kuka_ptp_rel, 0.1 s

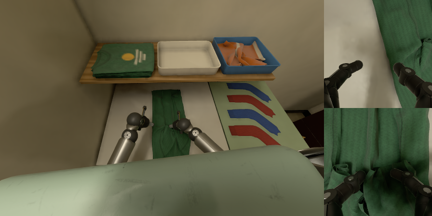R joints -9 21 -29 103 -4 -66 126, 439 -154 790, 38 2 -93, 5 -100 0, 39, tips 0 -29 145, 23 101 130, 0 28 146, -23 101 130. L joints -9 4 -26 111 7 -79 85, 448 66 874, 34 -14 -93, -40 -92 0, 49, tips 0 34 145, 23 -100 131, 0 -33 146, -23 -99 133. Torso joints 885. Base. Head -6 59. Camera 120 -8 1596, 51 -6 -86, -11 -99 0

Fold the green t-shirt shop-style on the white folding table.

R: PTP_REL {A1 -0.34, A2 -0.35, A3 1.17, A4 1.11, A5 -0.92, A6 -1.01, A7 -0.24}
R: GRIP(43.4)
L: GRIP(49.6)
